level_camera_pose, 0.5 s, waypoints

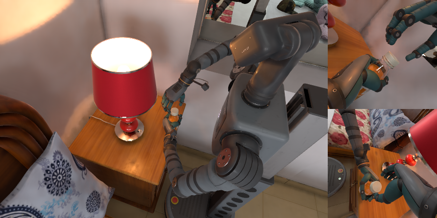R 109 749 648, 6 100 5, -81 7 -58, 59, tips 15 10 124, 21 83 125, 4 83 125, -12 84 122, -28 85 109. L 139 846 680, 65 6 76, 76 1 -65, 7, tips 20 -32 121, 21 -59 123, 4 -49 122, -12 -56 121, -28 -88 110. Camera 929, 6 76 64, 100 -7 0
R527687412506600505419507442059t500500500i500500500m500500500r500500500l500500500 L535712420565506576576501435007t500500500i500500500m500500500r500500500l500500500

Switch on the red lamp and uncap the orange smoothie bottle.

R528693412506600505419507442041t500508500i500495500m500494499r500495500l500495500 L535713419565505576576500435000t502477492i499511497m500503499r500503499l501501500
